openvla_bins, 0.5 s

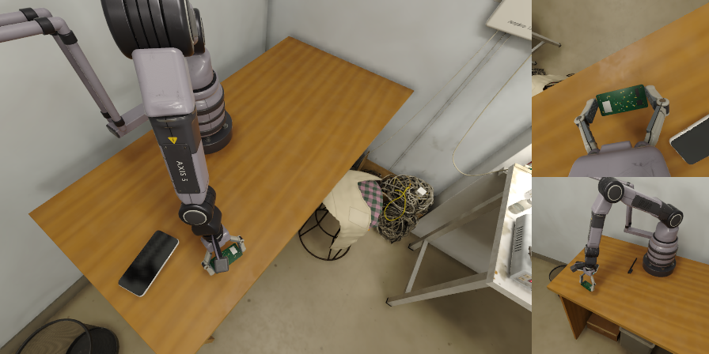R -92 194 572, 15 72 67, -79 50 -36, 74. Camera 648, 6 -55 -84

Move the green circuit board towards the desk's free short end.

87 193 98 115 146 152 171
